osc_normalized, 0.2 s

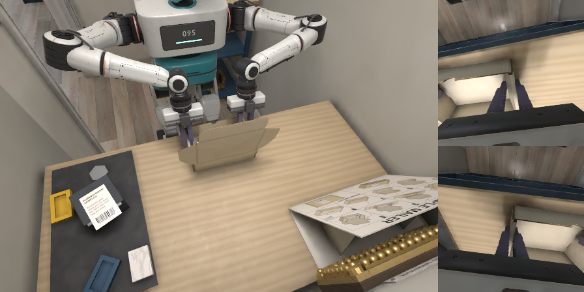R 481 -95 29, 34 0 -94, 2 100 0, 9. L 485 127 31, 35 -2 -94, 3 100 -1, 25. Base. Camera 938 -168 751, -50 21 -84, 31 95 6

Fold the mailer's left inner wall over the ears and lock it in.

[0.000, 0.000, 0.000, -0.009, -0.002, 0.009, 0.63, -0.003, 0.003, -0.002, -0.006, -0.002, -0.003, 0.88, 0.000, 0.001, 0.001]
